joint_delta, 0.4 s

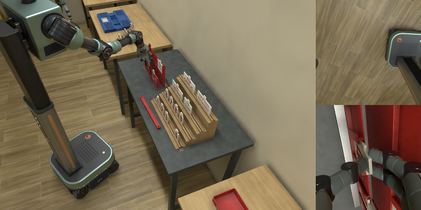R joints 39 -13 45 -21 -69 37, 674 -146 942, 31 -14 -94, 85 -41 34, 0, tips 0 -9 145, 12 7 147, -12 8 147. L joints 8 74 109 -103 102 -72, 417 478 1180, 0 0 -100, 0 -100 0, 126, tips 0 75 145, 12 -74 147, -12 -74 147. Torso joints 891. Base. Camera -338 -1252 1983, 50 50 -71, 70 -71 0

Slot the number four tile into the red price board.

R507504463499530511502t500498500i500502500m500502500 B500500500
